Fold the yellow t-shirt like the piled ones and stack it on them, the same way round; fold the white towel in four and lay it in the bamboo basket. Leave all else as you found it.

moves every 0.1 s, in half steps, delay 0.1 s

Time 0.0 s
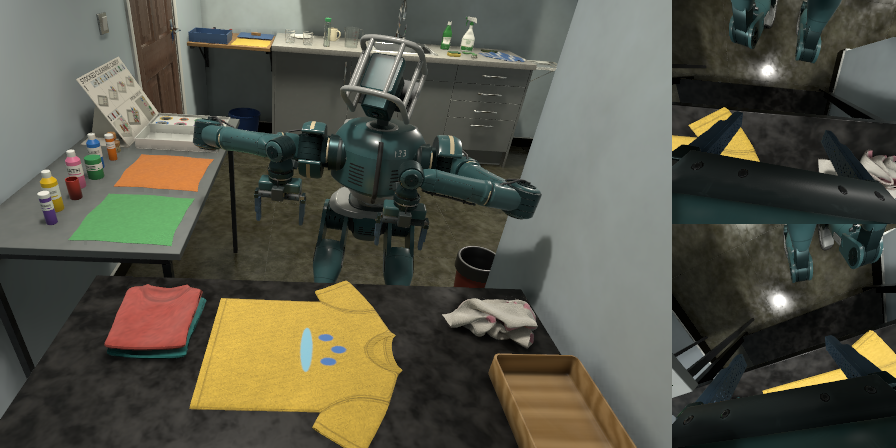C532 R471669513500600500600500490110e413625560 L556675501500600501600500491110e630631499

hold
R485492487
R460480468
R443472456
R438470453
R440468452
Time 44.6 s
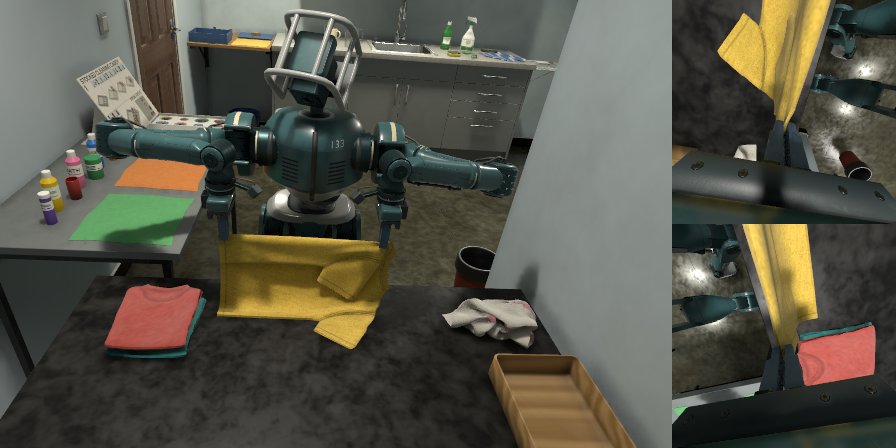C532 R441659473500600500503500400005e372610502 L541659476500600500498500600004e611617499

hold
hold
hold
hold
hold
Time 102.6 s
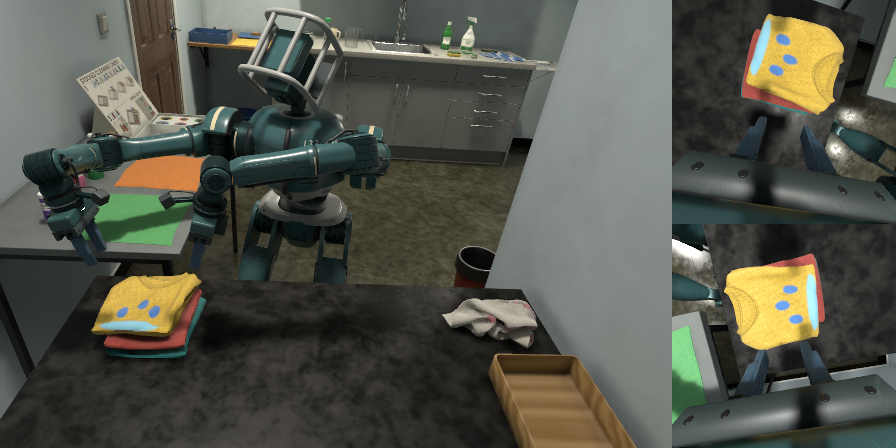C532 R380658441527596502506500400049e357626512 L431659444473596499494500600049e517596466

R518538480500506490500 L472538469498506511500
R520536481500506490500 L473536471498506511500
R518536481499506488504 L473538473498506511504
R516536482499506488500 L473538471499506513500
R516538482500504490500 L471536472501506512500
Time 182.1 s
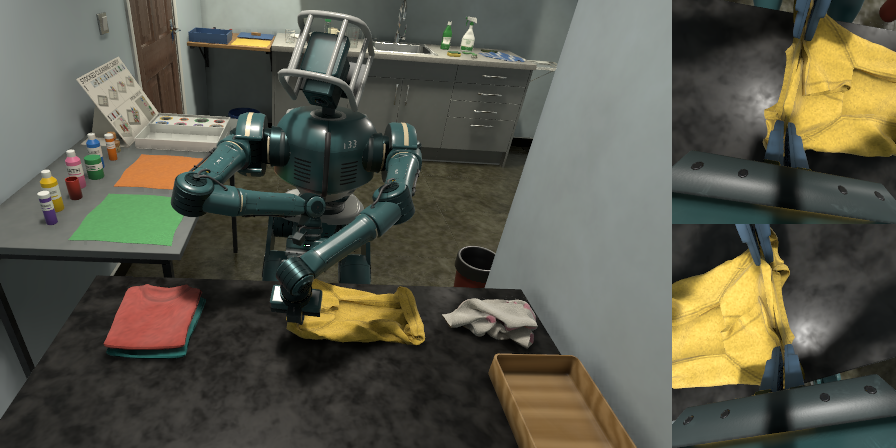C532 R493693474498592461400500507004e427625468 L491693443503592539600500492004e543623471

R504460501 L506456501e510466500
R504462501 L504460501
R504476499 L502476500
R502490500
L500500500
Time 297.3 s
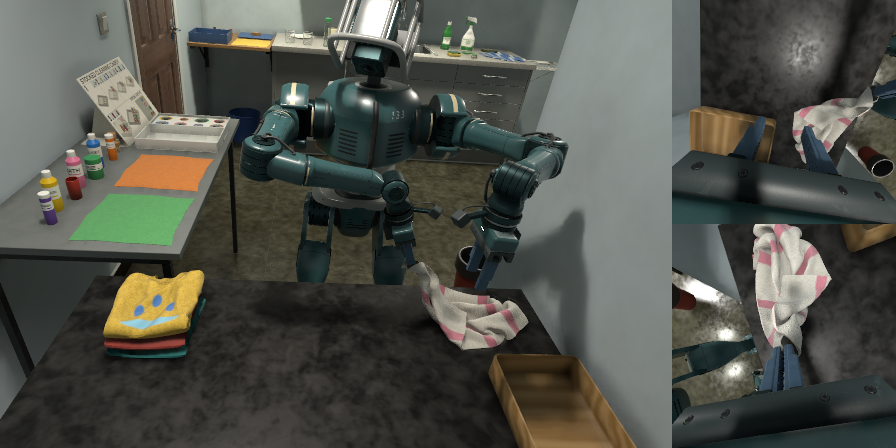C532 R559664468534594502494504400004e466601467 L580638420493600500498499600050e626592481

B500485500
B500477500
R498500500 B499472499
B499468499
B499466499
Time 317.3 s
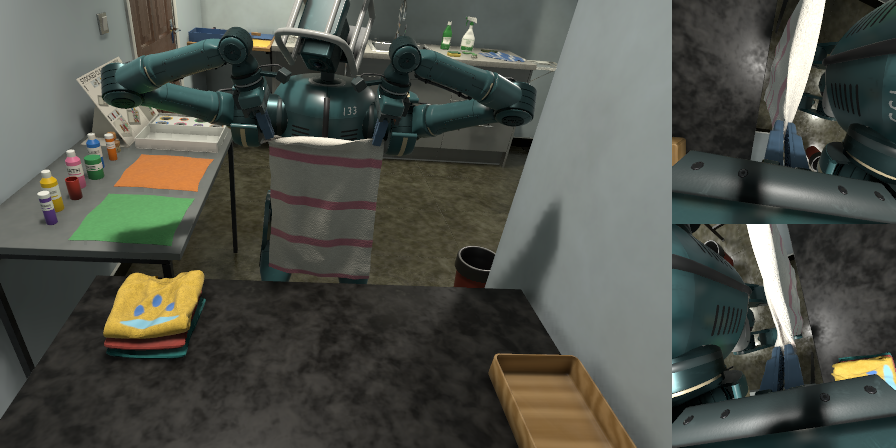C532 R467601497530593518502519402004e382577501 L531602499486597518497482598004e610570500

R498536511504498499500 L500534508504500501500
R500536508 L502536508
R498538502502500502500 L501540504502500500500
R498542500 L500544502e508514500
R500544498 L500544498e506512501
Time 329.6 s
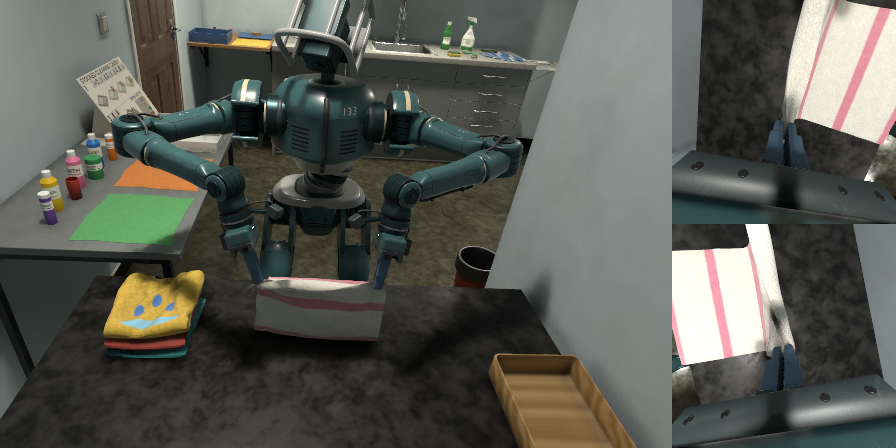C532 R468657432532592477502475403004e389601488 L533658434487596476498524597004e605597487

R499504539494500499500 L501504533494500499500
R499506539494500499500 L502506534494500499500
R501508539494500501500 L502510534494500499500
R501510539494500501500 L502510534494500499500
R499510541494500499500 L502510534494500499500e511498512
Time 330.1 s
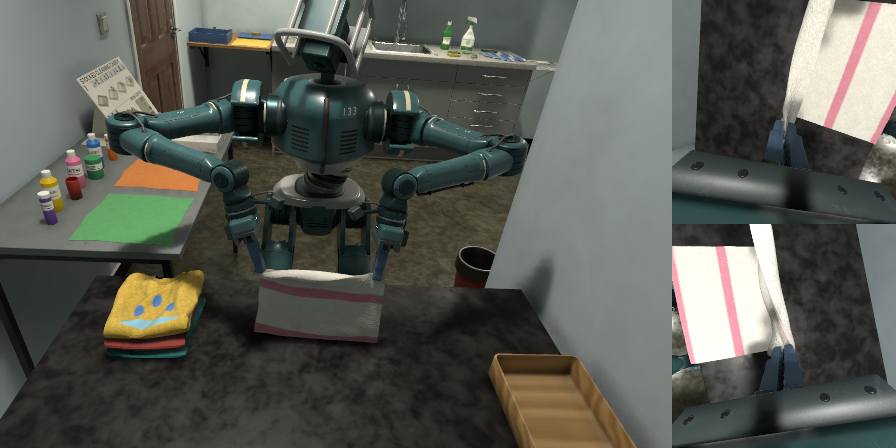C532 R469658442532591473502470405004e385602491 L534659442487595471498529596004e609597490

R499510541494500499500e483498516 L502510534494500499500
R499512541494500499500 L502510534494500499500
R499516541492500500500 L503516538492500500500
R500524545492500500500 L501524541490500500500
R500526545492502500500 L502526543490500500500
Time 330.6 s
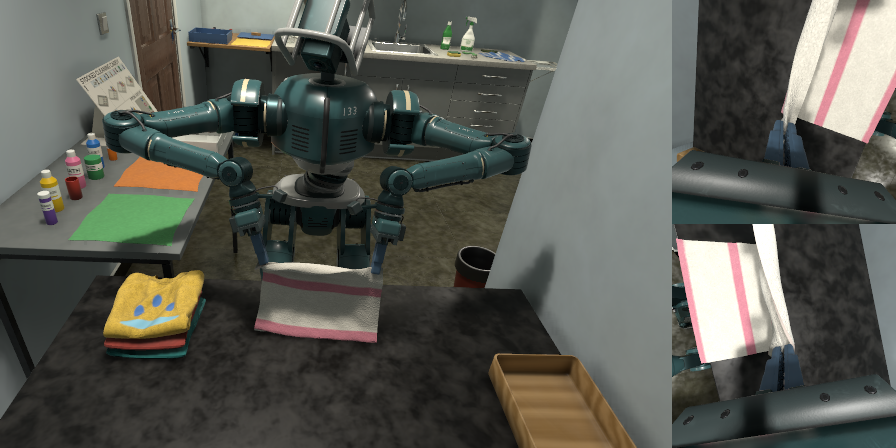C532 R469662454532589466503464407004e380604497 L534662453487592464498536593004e613599494

R500524543492500500500 L501526541492500500500
R500514527494500501500 L501516524
R498506511
hold
hold
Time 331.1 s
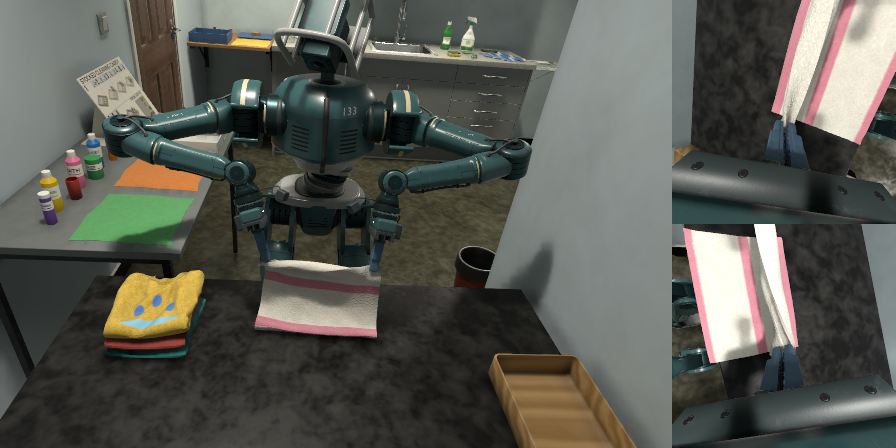C532 R469666461532587462502459409004e379606499 L534667459487591460498540592004e614602496

hold
R500498498
hold
hold
R499500496 L500500498 B498501500
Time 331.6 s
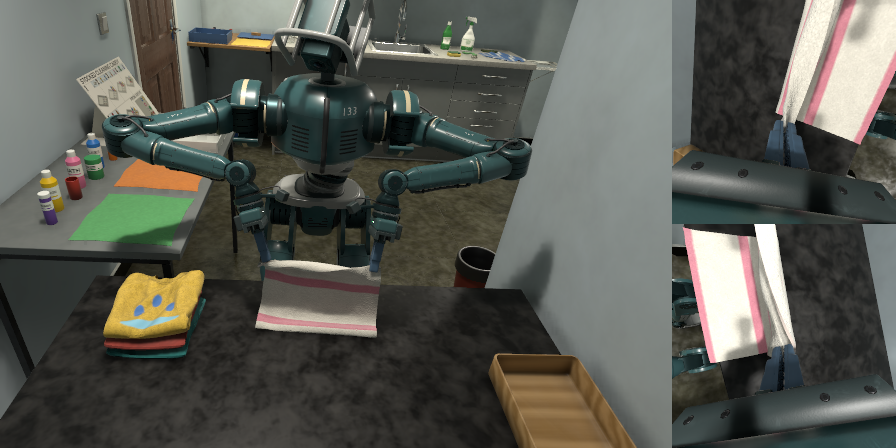C532 R469666461532587462502459409004e379606499 L534667459487591460498540592004e614602495

R498500492 L499500494 B497501500
R498500492 L498500490 B496501500
R495498489 L497500488 B495502500
R494500485 L497500486 B493502500
R496498482 L496498484 B491502500
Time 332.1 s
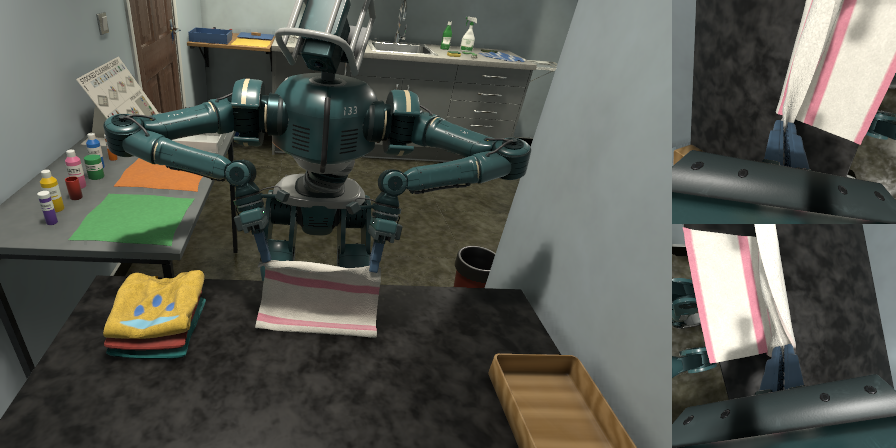C532 R469666460532587462502459409004e380606501 L534667459487591460498540592004e614602497

R496500482 L496498482 B490502500
R493500479 L495498479 B490503500
R493500477 L495500477 B489504500
R492498475 L494500475 B488504500
R494498475 L494500475 B487504499
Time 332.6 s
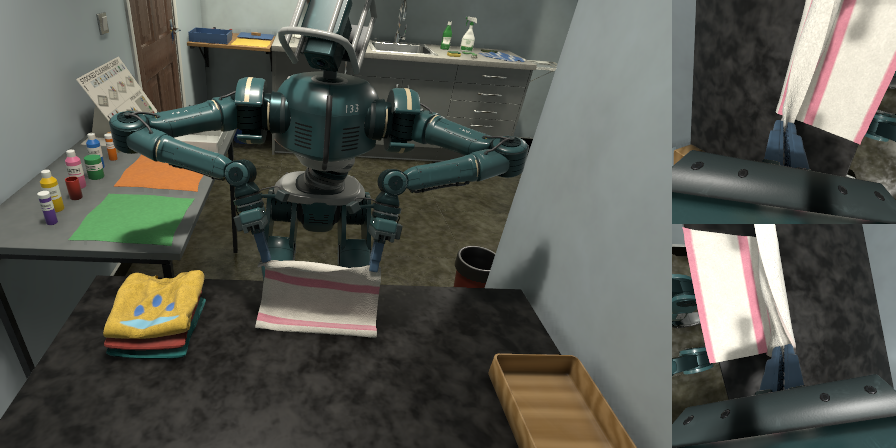C532 R469666461532587462502460409004e382606506 L534667459487591460498540592004e613602500

R494500473 L494498473 B486504499
R491500469 L493500471 B485504500
R491500469e503492495 L493498469 B484504500
R491498469 L493498469 B484504500
R490500467 L493500469 B484504500
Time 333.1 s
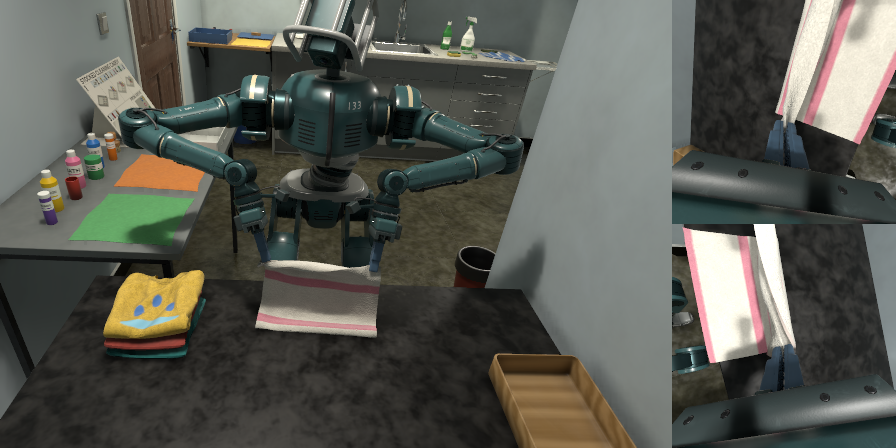C532 R469666461532587462502460409004e384605512 L534667459487591460498540592004e612602504

R492500467 L492500467 B484505500
R492500467 L492500465 B483505500
R490498467 L492498467e484496485 B483505500
R490498467 L491498469e482496486 B483504499
R490500467 L490498467e485498487 B484505499
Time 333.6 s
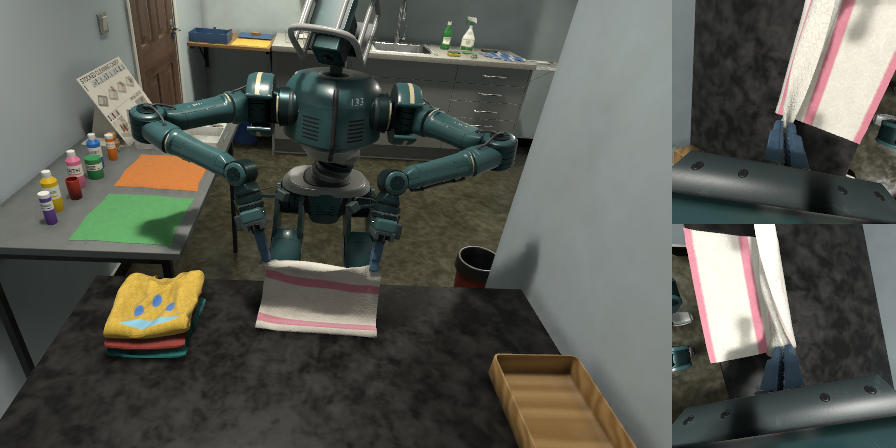C532 R469666461531587462502460409004e387604519 L534667460487591460498540592004e610601509

R492500467 L492500467e485500487 B484505500
R492498467 L493500469e485500487 B484505500
R493498469 L493500471e485500489 B484504500
R491500471498500498500 L491498471e481500490 B485504500
R491500471 L493498471 B486504500
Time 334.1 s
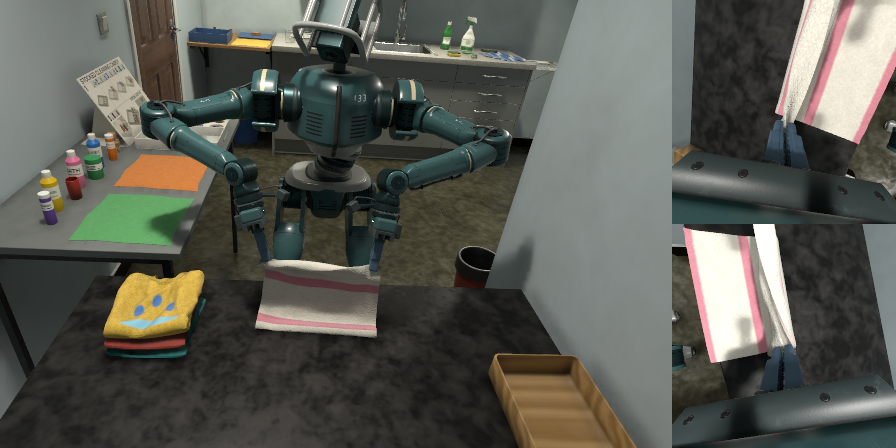C532 R468666461531587462502460408004e391604525 L534667460487591460498540592004e607601514

R492500473 L494500473 B487504500
R494498475 L494498475 B488503500
R493500477 L495500479 B489503500
R493500479 L496500481 B489503499
R496500482 L496500482 B490503499
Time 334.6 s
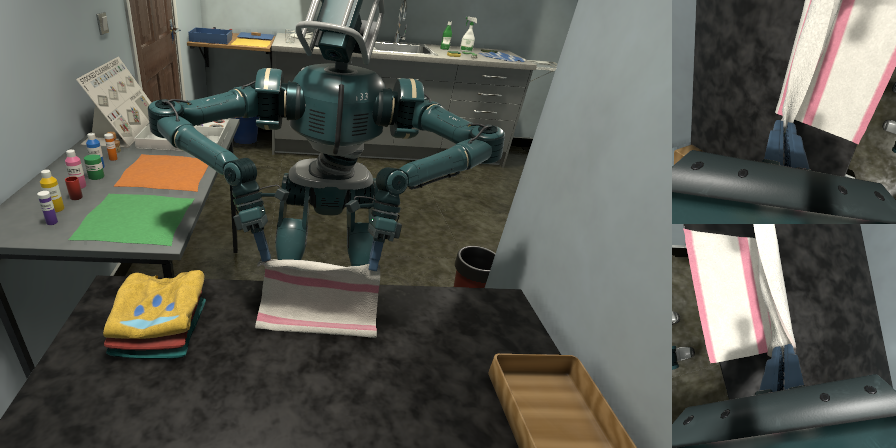C532 R468666461532587462502459409004e395605531 L534667460487591460498540592004e605602519

R496500484 L496500484 B492502500
R497500486 L497500486 B493502500
R495500487 L497500486 B494501500
R496500493 L498500492 B496501500
R497500495 L499500494 B497501500
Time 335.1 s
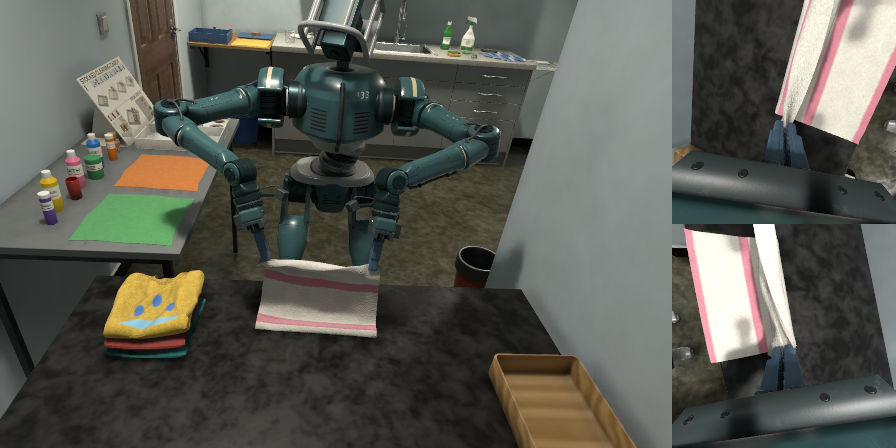C532 R468666462532587462502459409004e397605534 L534667460487591460498540592004e604602521

hold
hold
hold
R500500498
hold
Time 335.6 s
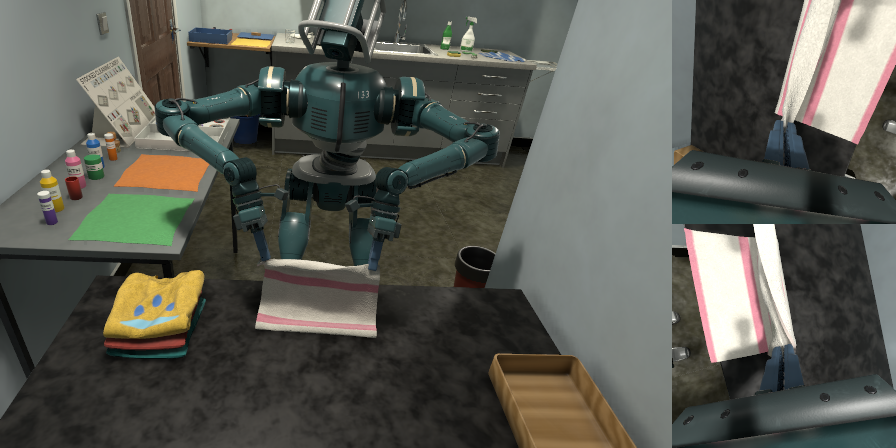C532 R468666462532587462502459409004e397605534 L533667460487591460498540592004e603602522

hold
hold
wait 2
R500498500e498506500 L500498500e502504500
Re498510500 Le502506500
Le502512502
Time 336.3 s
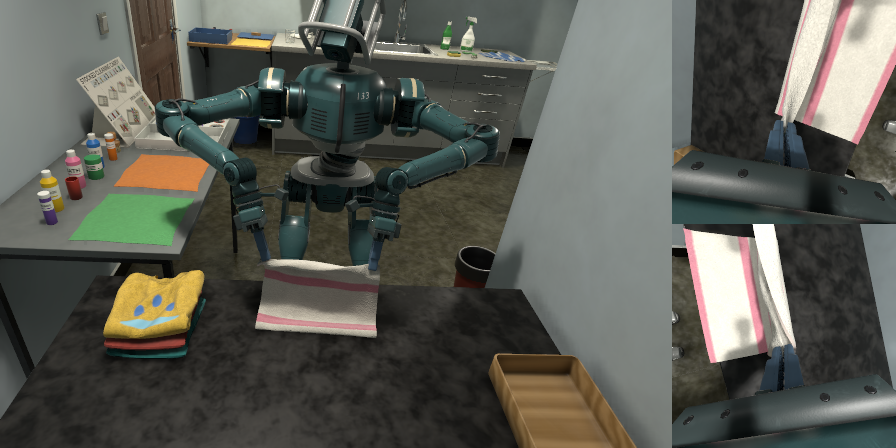C532 R468666462532587462502459409004e397606534 L533667460487591460498540592004e603603522

Re498514502 Le500512502
Re498520500 Le502518502
Re498522502 L500498500e503518503
Re496522501 Le500518502
Re498526502 Le500522502
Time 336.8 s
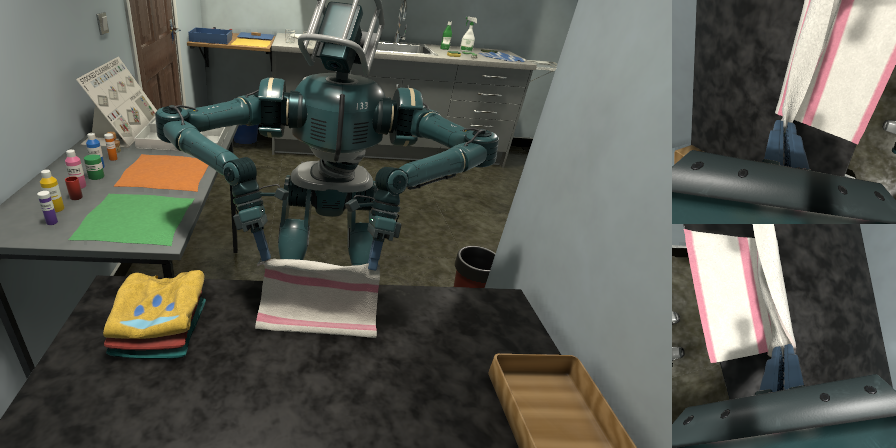C532 R468666462532587462502459409004e397610534 L533666460487591460498540592004e604606522

Re498526502 L500498500e500522502
Re498528502 Le500524502
Re500528502 Le500524502
R498500500e500528500 Le501524504
Re500528500 L500500500e498524502
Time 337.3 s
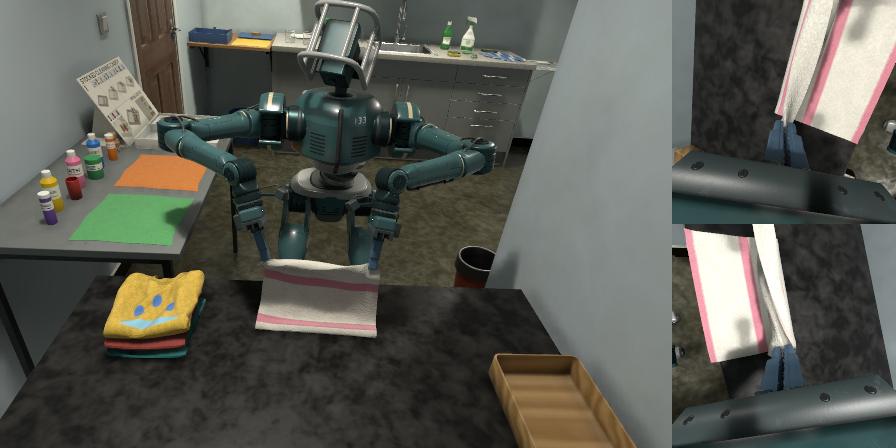C532 R468666462532587462502459409004e397617535 L533666460487591460498540592004e604612523

Re502526500 Le498522502
R500500500e502526500 Le498524502
Re502524500 Le498522502
Re502522500 Le498520502
R500500500e502518500 Le498516502
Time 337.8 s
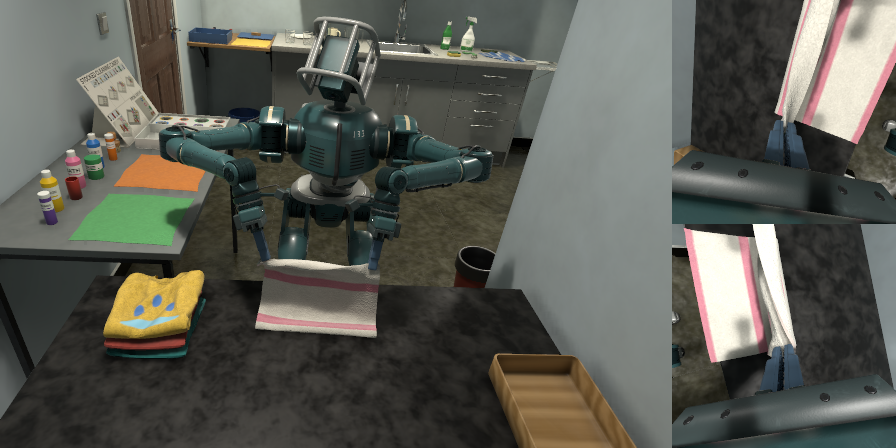C532 R468665462532587462502459409004e397624535 L533666460487591460498540592004e604619524

Re502516500 Le498514502
Re502514500 L500500500e498512502
R500502500 L500502500e500510502
hold
hold
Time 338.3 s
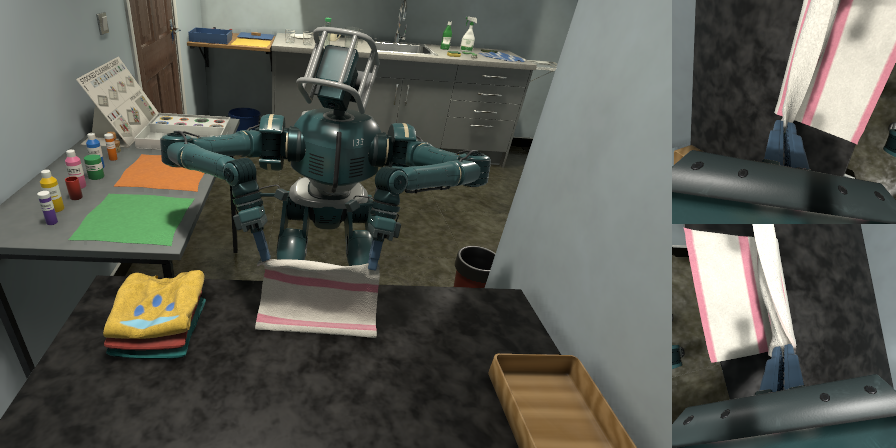C532 R468666462532587462502459409004e398628535 L533666460487591460498540592004e603622524

hold
hold
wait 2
R501510512496500501500 L503510512496500499500
R501520522494500501500 L505520523494500499500
R500526529494500501500 L505526530494500499500
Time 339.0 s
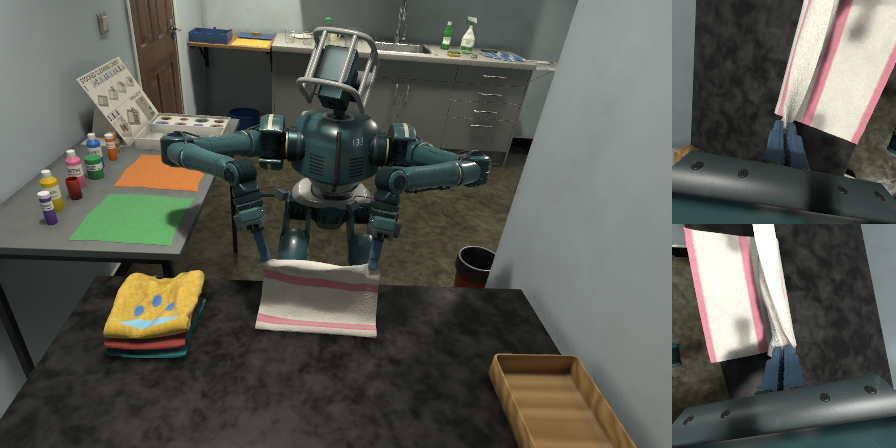C532 R468666462532586461502459409004e397629535 L534667461487590459498541591004e604622524

R500526529494500499500 L505526530494500499500
R500526529494500499500 L505526530494500499500
R500526529494500501500 L507526529494498499500
R500532529492500502500 L504532528492500500500
R500538529490500500500 L502538528490500500500
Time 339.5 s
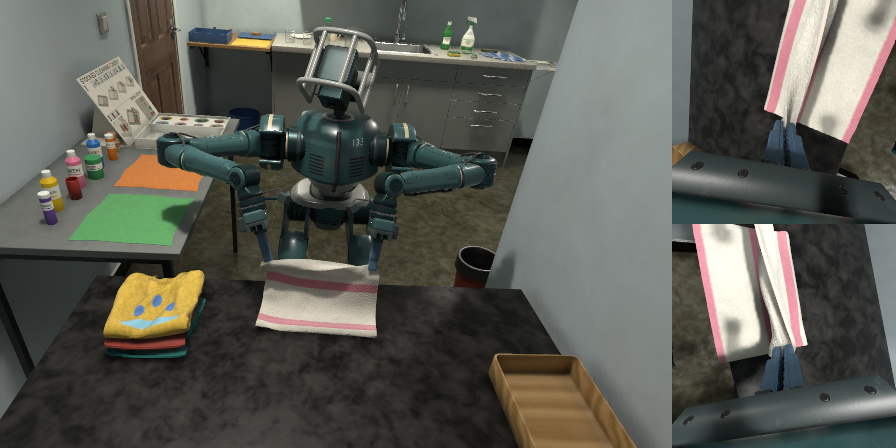C532 R469673470532584457502453412004e392632540 L535674469487588454498546589004e610625527

R498540529489500498500 L500540529489500498500
R498540529492500500500 L500540529491500498500
R499540525492500500500 L501540524492500500500
R500540518492500500500 L502542520492500500500
R500540516494500499500 L502542516492500500500
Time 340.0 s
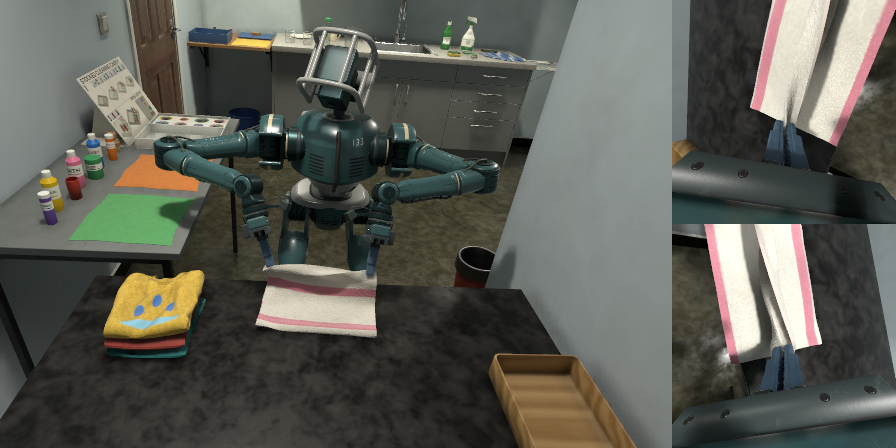C532 R469683477532580450503446416004e388636545 L535684476487584447498553585004e613630529

R500538516494500499500 L501540514494500499500
R499536513494500499500 L502536510494498499500
R500534508494502499500 L502532508494498499500
R499532506 L501530506494500499500e498510498
R499528504496500501500 L501528506e498508498
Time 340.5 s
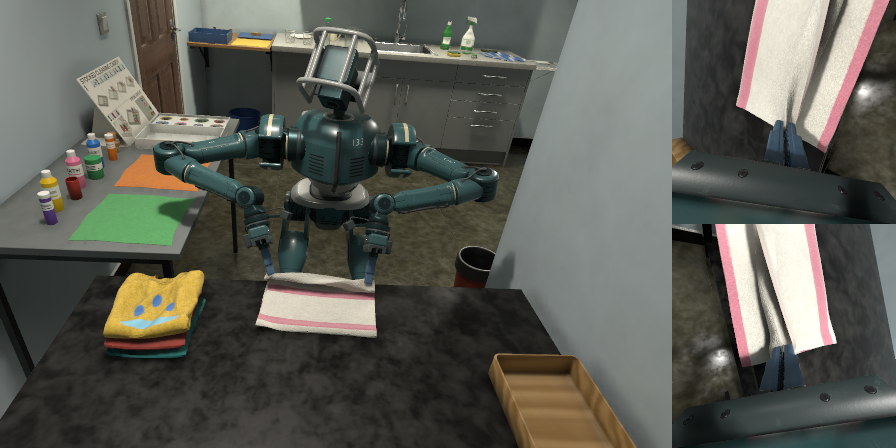C532 R469693481532577445502441419004e387641548 L535694479487580442498559581004e614636529

R498518502496500501500 L501518504498500498500e498506498
Re498498500 Le500506498
hold
hold
hold
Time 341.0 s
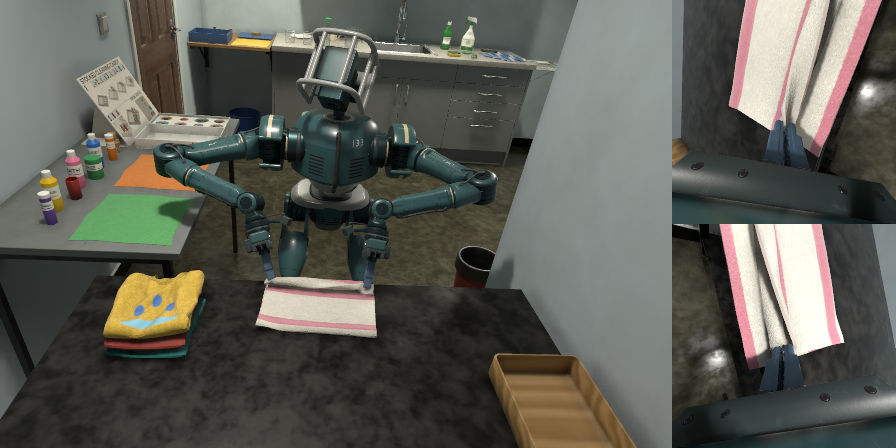C532 R469697482532576443502440420004e386642548 L535698480488579440498560580004e614637529

R499486488502500502500 L499486488502500500500
R499472476504500501500 L501472477504500501500
R499464467506500501500 L500464471506500501500
R499464467506500501500 L502466471506500501500
R499464467506500501500 L500464471504500499500
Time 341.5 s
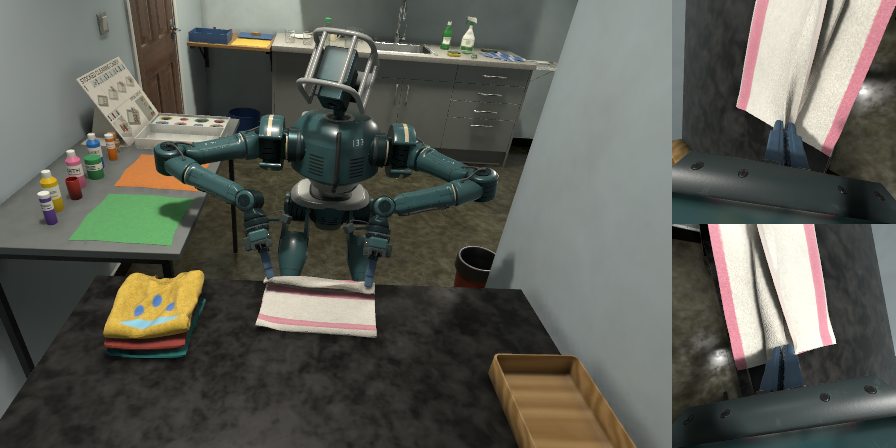C532 R469692477532578446502443418004e388639545 L535692476487581443498557582004e613634528

R499466469506500501500 L500464471506500499500
R498466466506502501500 L499466469508500500500
R499466459508502500500 L500464463510500500500
R498464457511500502500 L499464461510500500500
R499464459511500502500 L499464461510500500500
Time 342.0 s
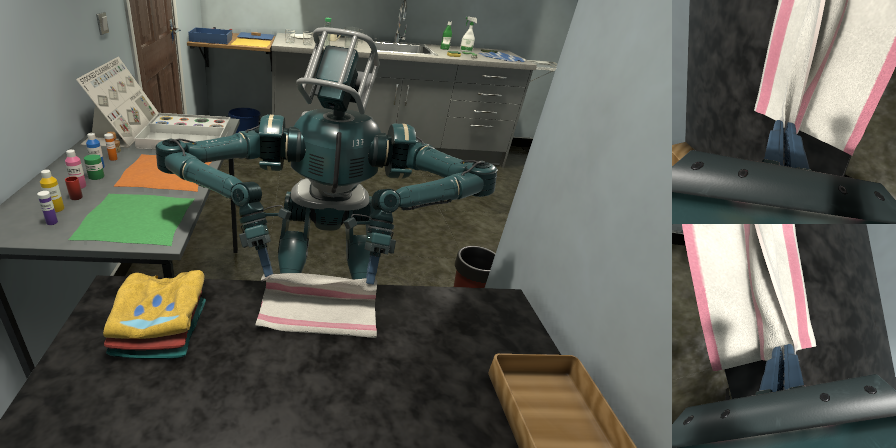C532 R469684468532581451502448415004e392636541 L535684468487585449498552586004e611630527

R499464459511500502500 L499464461510500500500
R499464459510500500500 L499466461510500500500
R499468459510500500500 L499468461511500502500
R499474459508500500500 L499474461511500502500
R499478459509500502500 L499478459508500500500
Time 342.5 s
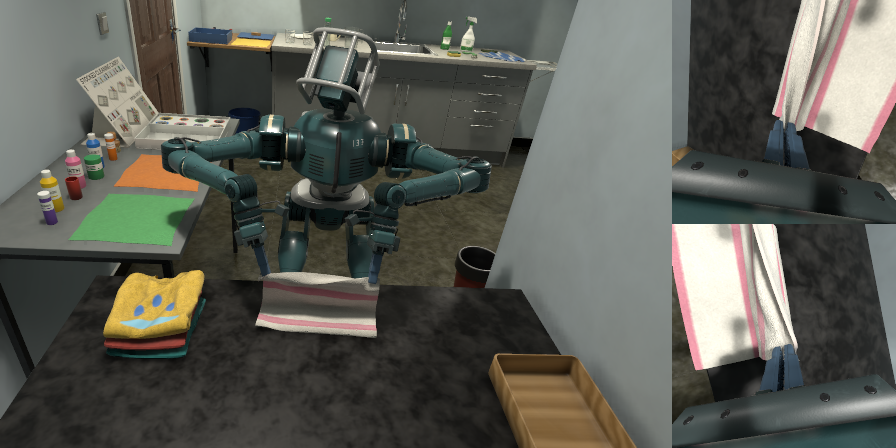C532 R469674457532586461503458409004e400632532 L535674457487590458498542591004e603626523

R497478462511502502500e533484474 L499478461508500498500
R499478461511502502500e537484473 L499478461510500500500
R499478461508500500500e537482475 L498478464510500500500
R499488469e527494482 L497488470
R498496480e514498491 L499496480
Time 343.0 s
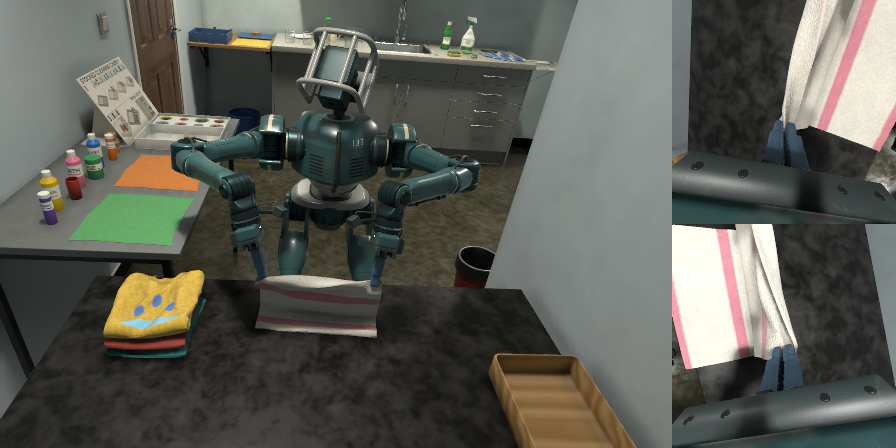C532 R469669447532589468503465406004e408629526 L534669447487593465498535594004e595625519

R499502486 L501502485
R498504490 L500506490
R498510509496502501500 L499510506496498501500
R500514529494500499500 L502514526492498500500
R501516541492500500500 L503516540492500500500
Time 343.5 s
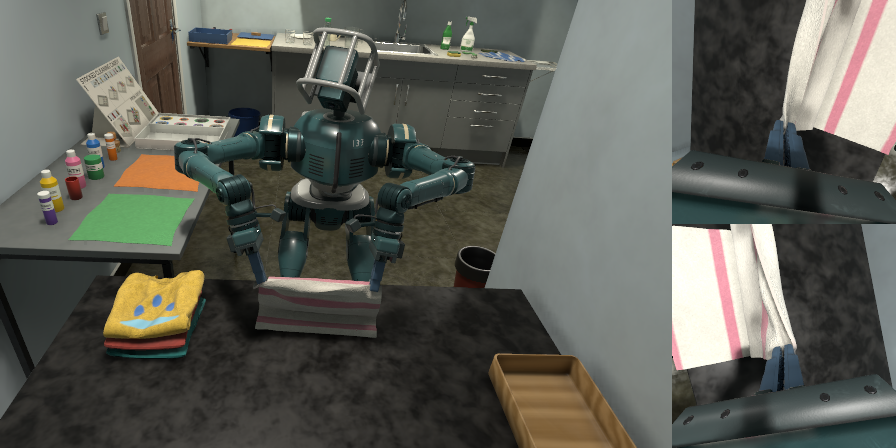C532 R468669445531589467502464407004e409629525 L534670444487593465498535593004e592625519

R501518541492500500500 L503516538492500500500e537496516
R500522535492500500500 L502520534492500500500
R499524531492500500500 L501522531492500500500
R500524529494500499500 L502524528494500499500
R500524529494500499500 L502526526494500499500
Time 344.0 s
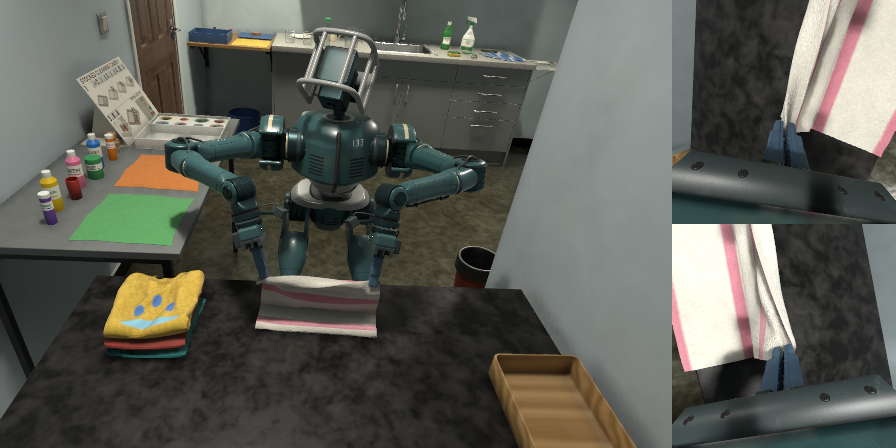C532 R468674454532586460502457410004e400631532 L534675454487589457498543590004e602626523

R500522527492500500500 L502524526492500500500
R500524527492500500500 L502524526492500500500
R500526527494500499500 L502524528494500499500
R500528527494500499500 L502526526494500499500
R499526525494500499500 L501526524494500499500
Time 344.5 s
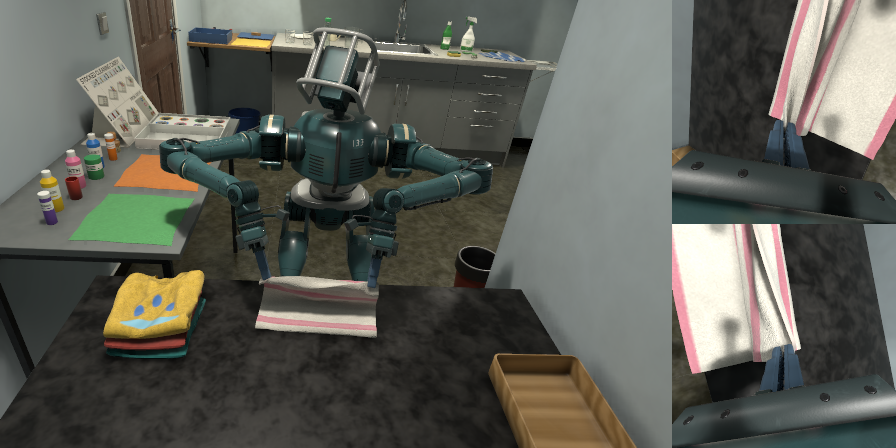C532 R469680461532583454502451413004e395634537 L535681461487586451498549587004e607628525

R499526525494500499500 L501528524494500499500
R499526525494500501500 L502528526494500499500
R499526525494500501500 L502526526494500499500
R499526523494500499500 L501524522494500499500
R498524519494500499500 L501524520494500499500
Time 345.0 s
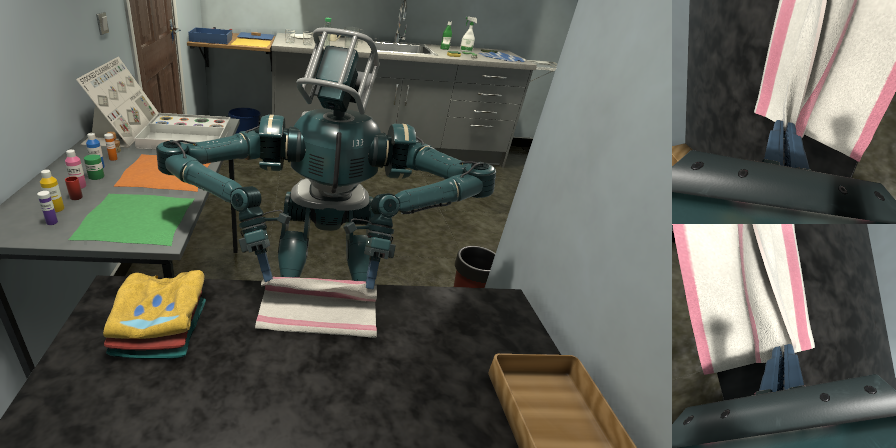C532 R469687468532580450503446416004e392637541 L535688468487583446498554584004e611631527

R500522516 L502524518
R500522516496502501500 L502522516496500499500
R500522516494502499500 L502522516494500499500
R500522518494500499500 L502522518
R499520515 L502520516496500499500
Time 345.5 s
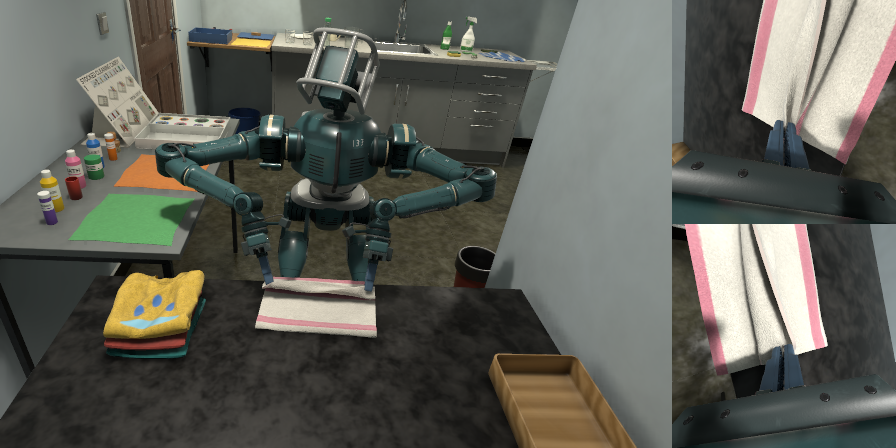C532 R469694473532577445502442419004e389641544 L535695473487581442498558581004e613636528

R498520511498500500500 L499520513
R500518508 L500520510e498506498
R500516510498500500500 L500518510498500500500e500504500
R499510506 L501510506
R498504502498500500500 L500504502
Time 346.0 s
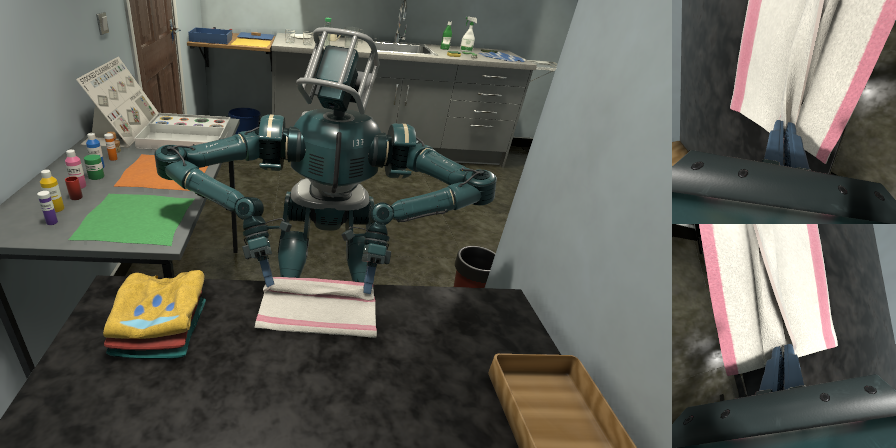C532 R469698476532576444502440420004e388643545 L535699476487580441498560580004e613637528

hold
hold
R499480488504500501500 L501480487502498500500
R499460476506500501500e507472486 L500458473504498499500
R499446469506500501500 L501446467506500501500
